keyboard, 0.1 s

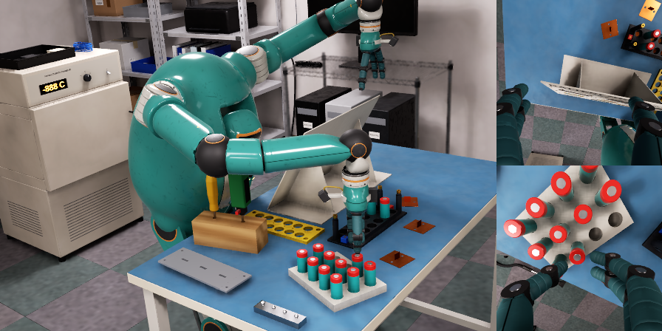R 193 691 1280, 0 100 1, 11 -1 99, 29, tips 0 -24 145, 12 22 147, -12 23 147. L 334 460 1869, 0 100 0, -50 0 -86, 126, tips 0 75 145, 12 -74 147, -12 -74 147. Base. Camera 793, -3 35 93, 100 8 0

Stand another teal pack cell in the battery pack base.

R> a1 f1
